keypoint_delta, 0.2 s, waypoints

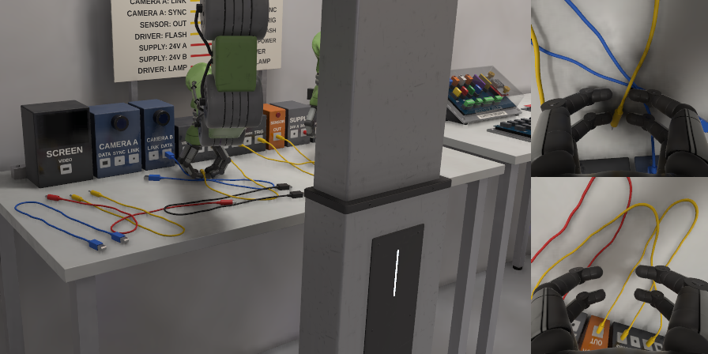R 173 477 1874, -1 100 0, -48 0 -88, 40, tips 18 -28 131, 18 28 130, -18 28 131, -18 -28 131. L -146 550 1715, -1 100 1, -88 0 -47, 19, tips 18 18 131, 18 -17 131, -18 -17 130, -18 17 131. Base. Camera 551, 1 30 95, 100 -2 0

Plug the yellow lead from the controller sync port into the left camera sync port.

R500500500502499503498499495t500500500i500500500m500500500r500500500 L501503498505500500497500496t500498500i500499500m500500500r500502501 B500500500
